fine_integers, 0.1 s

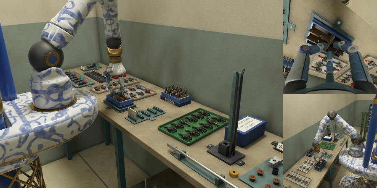R 425 184 72, -1 -3 -100, 0 100 -3, 20, tips 0 -17 146, 16 9 147, -17 9 147. Base. Camera -178 -898 539, 53 77 -37, 81 -58 -4
42470,18380,7156,-27,-31300,498,2034,0,-1723,14616,1605,904,14668,-1668,880,14696,0,0,0

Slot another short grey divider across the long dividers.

42361,17672,8230,-846,-31280,495,2200,0,-1712,14615,1598,864,14706,-1876,1087,14838,6,17,1
